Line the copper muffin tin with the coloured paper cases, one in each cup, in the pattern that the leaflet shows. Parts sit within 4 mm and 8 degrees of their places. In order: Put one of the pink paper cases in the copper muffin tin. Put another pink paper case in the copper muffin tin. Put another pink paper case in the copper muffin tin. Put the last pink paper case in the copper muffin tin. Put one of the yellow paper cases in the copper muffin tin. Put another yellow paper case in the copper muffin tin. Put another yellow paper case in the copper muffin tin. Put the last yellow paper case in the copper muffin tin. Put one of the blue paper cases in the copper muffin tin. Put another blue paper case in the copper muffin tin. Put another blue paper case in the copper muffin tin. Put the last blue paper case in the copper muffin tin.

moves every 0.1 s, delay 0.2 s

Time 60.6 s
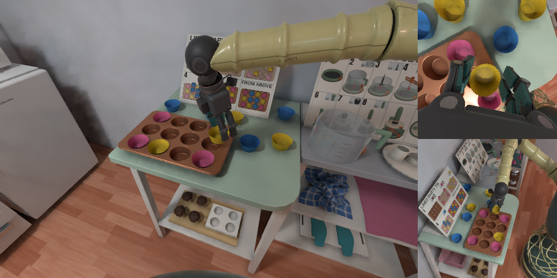C541 R509592367524596511543499410062e610517325 E509541

R495503502
hold
hold
hold
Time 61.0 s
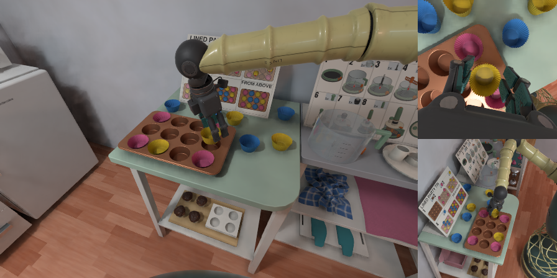C541 R504594369524597511543500410062e604517329 E509541

R500505500
R500510500
R500516500
R500519500
R500517500
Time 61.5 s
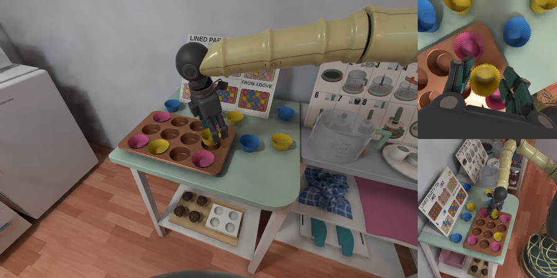C541 R504595369523597511543500410062e604518329 E509541

R500512500
R500507499
R500503499500500500510
hold
